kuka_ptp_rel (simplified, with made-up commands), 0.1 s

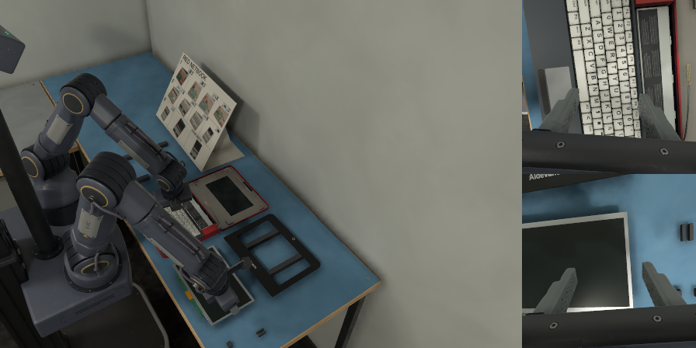R joints 6 11 -47 116 22 37 -69, 329 -449 73, 29 11 -95, 1 -99 -11, 76. L joints -61 52 -12 94 -19 62 143, 348 -77 73, 7 29 -95, 98 -18 2, 68. Torso joints 481. Base. Camera -7 -1016 1160, 44 58 -68, 83 -56 5

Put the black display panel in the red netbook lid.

L: PTP_REL {A1 -0.66, A2 -0.22, A3 0.76, A4 -0.07, A5 -1.10, A6 -0.75, A7 -2.08}
L: GRIP(75.9)
